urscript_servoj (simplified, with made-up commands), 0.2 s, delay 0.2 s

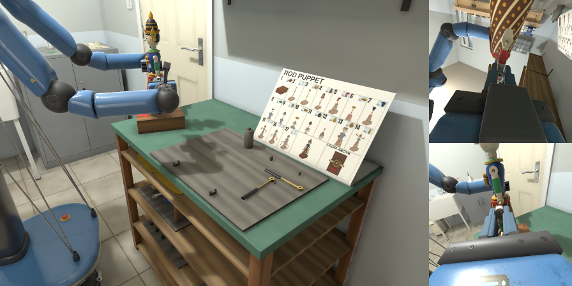R joints 14 24 69 91 -100 92, 582 -114 227, 7 100 1, 100 -7 0, 16. L joints 10 33 53 89 -105 86, 597 92 227, -8 -100 0, 100 -8 0, 16. Torso joints 673. Base. Camera 396 -1205 520, 31 83 -45, 94 -35 0
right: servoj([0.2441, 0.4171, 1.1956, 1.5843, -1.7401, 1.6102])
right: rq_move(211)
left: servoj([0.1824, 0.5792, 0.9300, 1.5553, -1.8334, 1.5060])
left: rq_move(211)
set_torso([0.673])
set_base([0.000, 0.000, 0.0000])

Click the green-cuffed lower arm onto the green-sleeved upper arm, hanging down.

right: rq_move(254)
left: servoj([0.1796, 0.5788, 0.9311, 1.5536, -1.8306, 1.5062])
left: rq_move(254)
set_base([0.000, 0.000, -0.0001])
